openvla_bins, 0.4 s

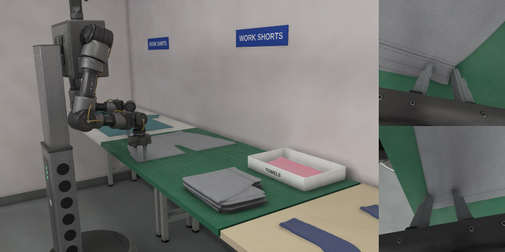R -255 167 1851, 3 98 22, 86 -14 49, 37. L -367 78 2270, 3 98 21, -86 13 -49, 35. Base. Camera 566, -3 -98 -21

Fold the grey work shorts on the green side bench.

128 133 129 128 128 128 85 128 129 128 128 128 128 82 128 128 128
